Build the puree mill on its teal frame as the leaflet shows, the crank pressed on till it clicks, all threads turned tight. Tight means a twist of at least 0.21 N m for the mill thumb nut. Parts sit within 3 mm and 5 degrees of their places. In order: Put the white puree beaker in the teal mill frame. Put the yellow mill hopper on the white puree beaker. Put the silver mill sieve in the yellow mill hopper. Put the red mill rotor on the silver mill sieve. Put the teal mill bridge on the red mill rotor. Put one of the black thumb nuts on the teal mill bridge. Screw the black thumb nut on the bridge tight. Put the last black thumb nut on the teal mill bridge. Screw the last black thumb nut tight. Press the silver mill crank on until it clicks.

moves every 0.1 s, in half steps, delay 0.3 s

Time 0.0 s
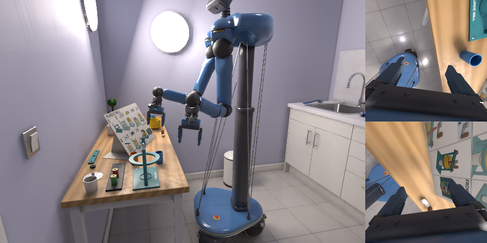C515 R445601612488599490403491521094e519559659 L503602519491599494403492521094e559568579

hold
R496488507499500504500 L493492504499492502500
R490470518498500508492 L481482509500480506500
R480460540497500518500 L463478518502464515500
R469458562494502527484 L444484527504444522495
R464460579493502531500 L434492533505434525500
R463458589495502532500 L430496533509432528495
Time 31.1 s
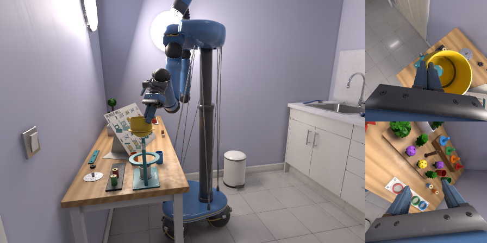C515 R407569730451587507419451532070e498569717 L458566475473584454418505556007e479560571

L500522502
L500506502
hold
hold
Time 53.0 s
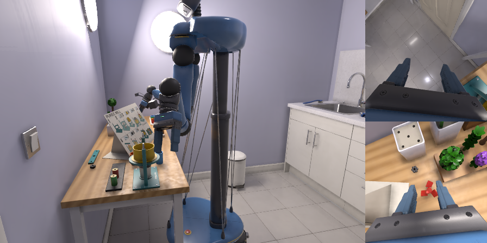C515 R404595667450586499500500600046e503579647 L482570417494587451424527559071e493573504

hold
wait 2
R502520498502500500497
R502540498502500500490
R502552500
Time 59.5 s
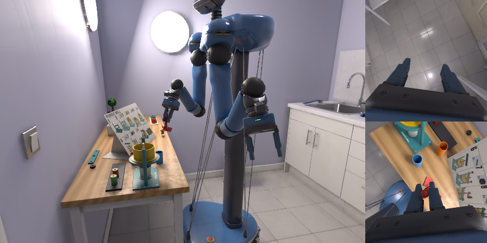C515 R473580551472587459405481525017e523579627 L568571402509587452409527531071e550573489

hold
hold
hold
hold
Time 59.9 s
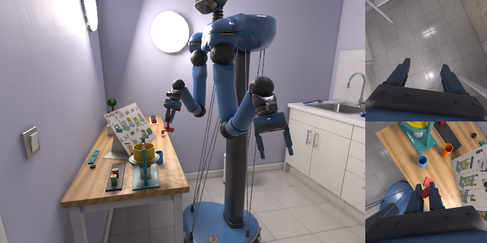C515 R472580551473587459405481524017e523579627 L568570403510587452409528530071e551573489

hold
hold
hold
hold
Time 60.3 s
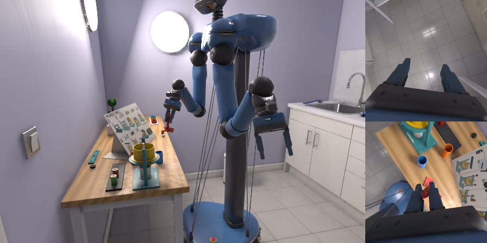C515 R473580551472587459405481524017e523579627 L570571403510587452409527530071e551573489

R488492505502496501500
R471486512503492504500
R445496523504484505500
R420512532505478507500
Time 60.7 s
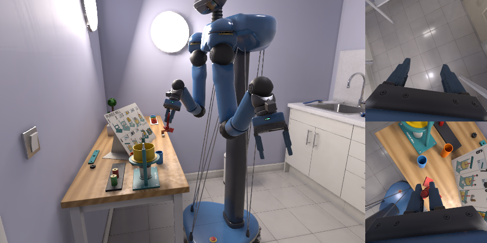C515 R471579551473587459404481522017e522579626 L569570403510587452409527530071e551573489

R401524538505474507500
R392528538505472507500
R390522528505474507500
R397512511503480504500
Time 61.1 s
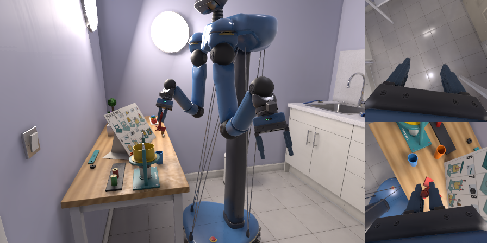C515 R455581557476587457403476506017e518579623 L569571403510587452409527530071e551573489

R414492484499490497500
R432472457497500494500
R456454429495510488500
R477442406495516484500
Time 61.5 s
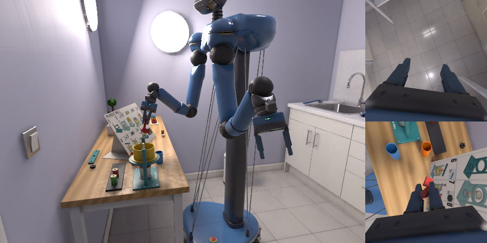C515 R433584560481587455404475491017e503577617 L569570403510587452409527530071e551573489

R497440394495516484500
R513444389495512488500
R527450390496510491500
R533454391496506491500
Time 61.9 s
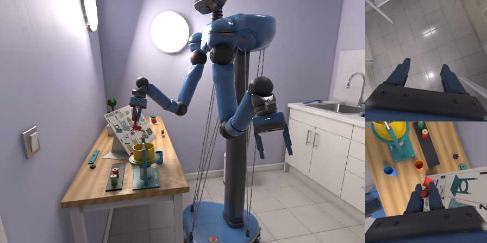C515 R427572541487588454401486501017e488569603 L569570403510587452409527530071e551573489

R539458392495504493500
R543462394496504495500
R545470393497502496500
R546478391498500495500
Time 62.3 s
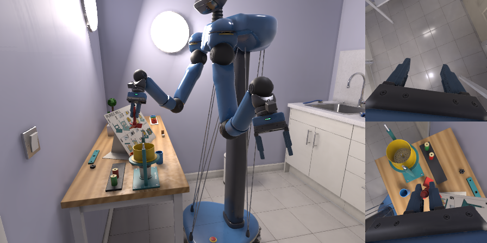C515 R434562516490587452401493507017e484561588 L569570403510587452409527530071e551573489

R547494394498502495500
R542514403497502496500
R531542428497502496500
R522560455497500496500
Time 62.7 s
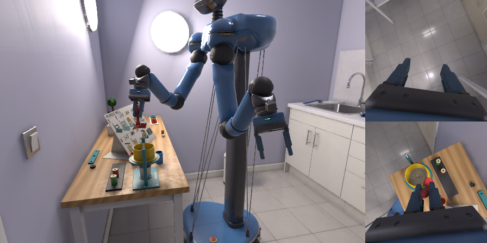C515 R444558492493587452400497509017e486552574 L569570403510587452409527530071e551573489

R511560479496500498500
R502546496
R499526502
R499508502501500498500
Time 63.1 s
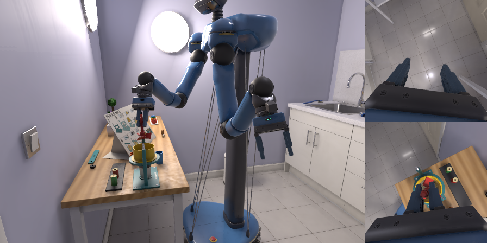C515 R449570480495587450400499510017e490552571 L569571403510587452409527530071e551573489

hold
hold
hold
hold
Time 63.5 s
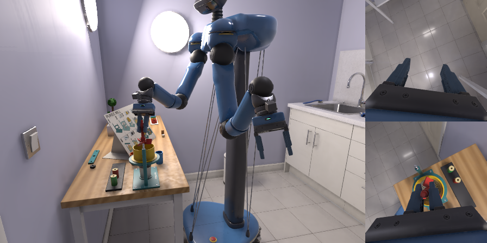C515 R449572480495587450400500510017e490553572 L569570403510587452409527530071e551573489

hold
R500498504
hold
hold
R500500500
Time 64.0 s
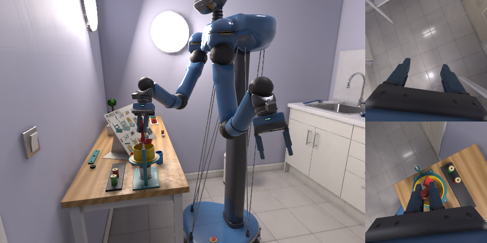C515 R449572480495587450400500510017e490553572 L569570403510587452409527530071e551573489

hold
R501508498
R501524498497500501500
R501540498
R500550500
R500550500
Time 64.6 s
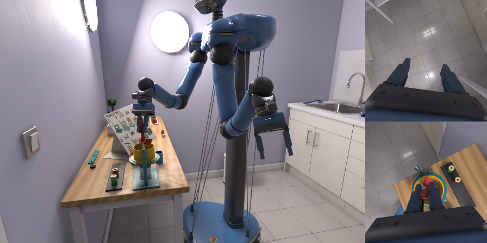C515 R449575480495586450400500509017e490554573 L569570403510587452409527530071e551573489

R500546500
R502538501
R502526501
R500514500
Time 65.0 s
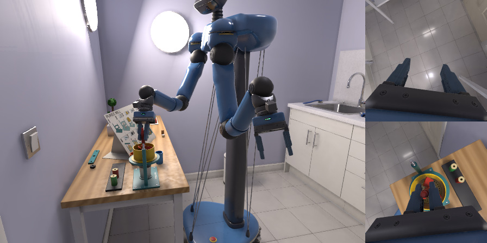C515 R449584480495586449400500509017e492557575 L569570403510587452409527530071e551573489

hold
hold
hold
R499508502503500499513
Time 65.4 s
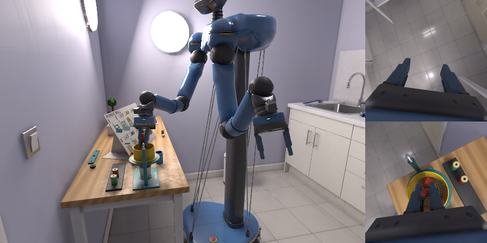C515 R449588480495586449400500509017e492557576 L569570403510587452409527530071e551573489

hold
hold
hold
R500496500
R502478501
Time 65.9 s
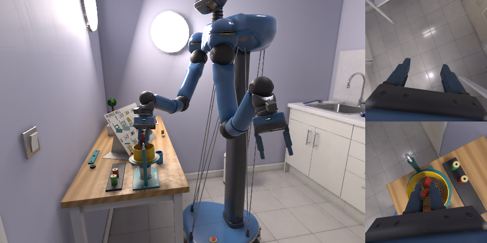C515 R449590480495586450400500509030e492557576 L569571403510587452409527530071e551573489

R502460501
R500446500
R499440502500500500509
R497432510503502506500
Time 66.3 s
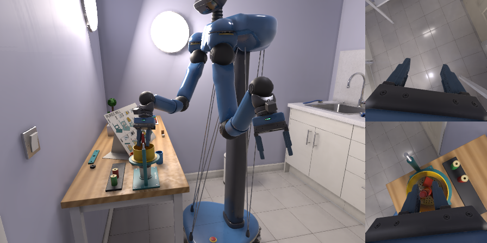C515 R449587480495586450400500509030e492557575 L569570403510587452409527530071e551573489

R491426520504502514540
R485420533507504517500
R479416543509508518500
R474416545507512513500
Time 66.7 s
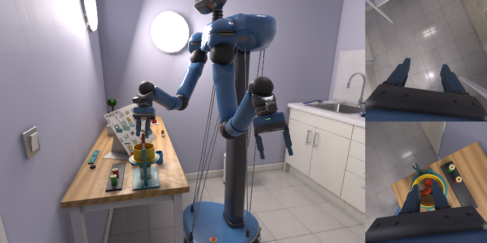C515 R449572481492587451401496510030e491554573 L569570403510587452409527530071e551573489

R469422547505514507500
R469436545504514505500
R476452542503512504500
R483474532501508503500
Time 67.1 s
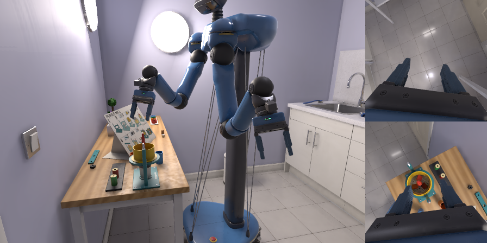C515 R443552492478587457403484518070e488551571 L569570403510587452409527530071e551573489

R490492519501504503500
R495502509
hold
hold
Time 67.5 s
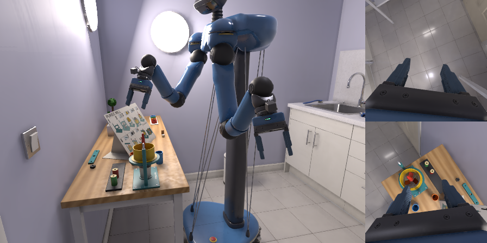C515 R439546498473587459405482524070e486550571 L569570403510587452409527530071e551573489

hold
hold
hold
B504499493
B511496481
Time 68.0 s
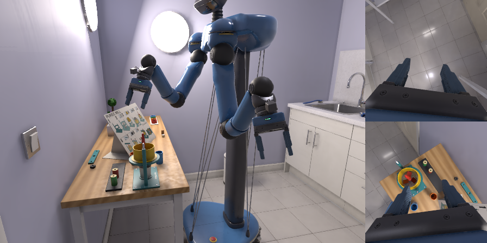C515 R439546499473587459405481524070e486550571 L569570403510587452409527530071e551573489

B519492469
B526490459
B531488451
R491502505 B533487446
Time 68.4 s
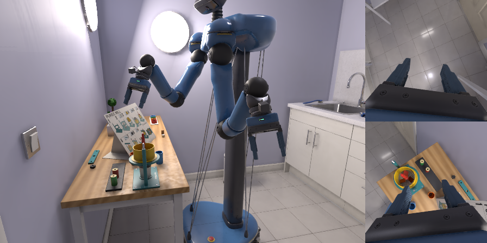C515 R432545505470587461406481529070e481550575 L557571403507587452410527535071e542573490

B533486446
B531487449
B527489455
B521492464
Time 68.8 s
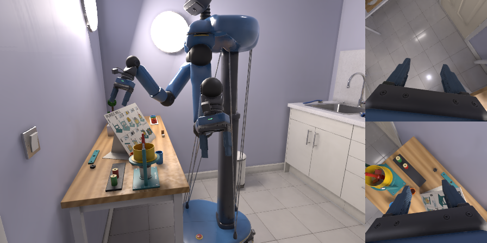C515 R401546533464587467413482545070e467550590 L506571409499587451418528551071e513573496

B514494475
B507497488
hold
hold
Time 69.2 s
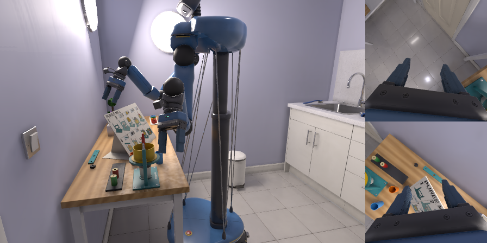C515 R388546551461587470418482554070e458550602 L481570417494587451424528558071e493573503

hold
hold
hold
L486494512500504498500
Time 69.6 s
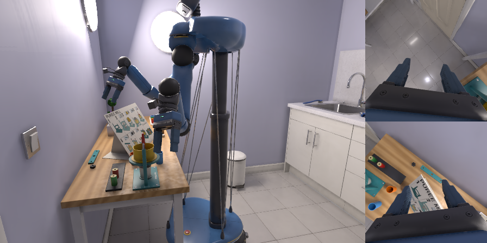C515 R390546550461587470418481554070e458550603 L482571416494587451423527558071e493573504

L475492520500510498500
L456502534500520498500
L438516549501530496497
L421530563499536496500
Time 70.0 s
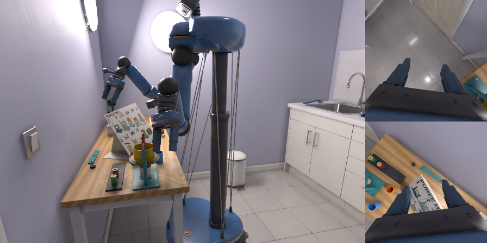C515 R389546550461587470418482554070e458550603 L477570420492587452427528563071e492573504

L410536569499540496500
L408540571497540495496
L410540571497540495492
L412538571497540495500
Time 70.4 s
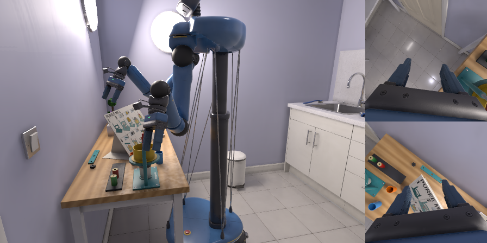C515 R390546550461587470418481554070e458550603 L462575431484587454445531578068e490577516

L414538572496540497497
L414536574496542497500
L413532578497542495500
L413528578495540495500
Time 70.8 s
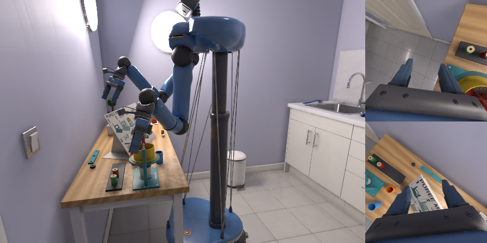C515 R389546550461587470418481554070e458550603 L440585449472587458476536590057e492579528

L415526578494540497500
L415522580496540499500
L416520582496542497500
L418518582496542497500
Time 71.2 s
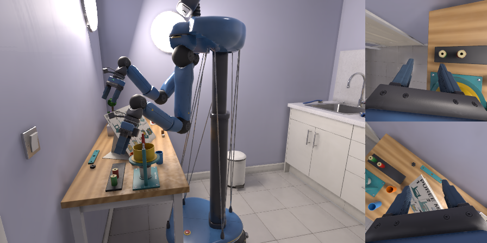C515 R389546550461587470418481554070e458550603 L421591467464586465506540591057e494579534

L418516582498540498500
L420518585498540498500
L420518587501540496500
L424518587503540492500
